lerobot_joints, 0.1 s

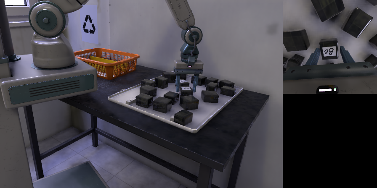R joints 25 47 -3 102 6 30 -86, 520 -236 38, 1 0 -100, -81 59 -1, 59. Torso joints 522. Base. Camera -158 -853 379, 54 75 -38, 82 -58 3
{"j1.pos": 24.7, "j2.pos": 47.2, "j3.pos": -3.5, "j4.pos": 102.2, "j5.pos": 5.9, "j6.pos": 30.4, "j7.pos": -86.2, "grip.pos": 54, "t1.pos": 521.6, "forward.pos": 0.0, "left.pos": 0.0, "turn_left.pos": 0.0}

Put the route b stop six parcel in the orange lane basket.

{"j1.pos": 24.2, "j2.pos": 47.2, "j3.pos": -3.9, "j4.pos": 102.3, "j5.pos": 5.7, "j6.pos": 30.2, "j7.pos": -85.7, "grip.pos": 42, "t1.pos": 521.6, "forward.pos": 0.0, "left.pos": 0.0, "turn_left.pos": 0.0}
